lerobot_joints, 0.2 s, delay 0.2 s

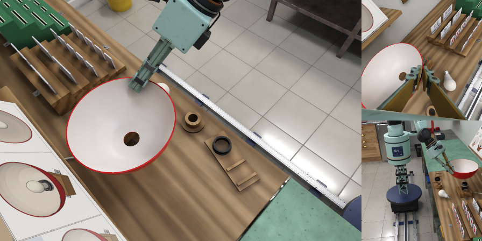R joints -18 52 95 87 25 93, 930 449 192, 32 55 -77, 51 -79 -35, 6. Torso joints 224. Camera 558 629 670, 39 -31 -86, -70 -71 -7
{"j1.pos": -18.4, "j2.pos": 51.6, "j3.pos": 95.0, "j4.pos": 87.0, "j5.pos": 24.7, "j6.pos": 92.7, "grip.pos": 3, "t1.pos": 224.4}

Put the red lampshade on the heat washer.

{"j1.pos": -16.5, "j2.pos": 53.5, "j3.pos": 86.7, "j4.pos": 78.9, "j5.pos": 23.7, "j6.pos": 105.8, "grip.pos": 0, "t1.pos": 224.4}
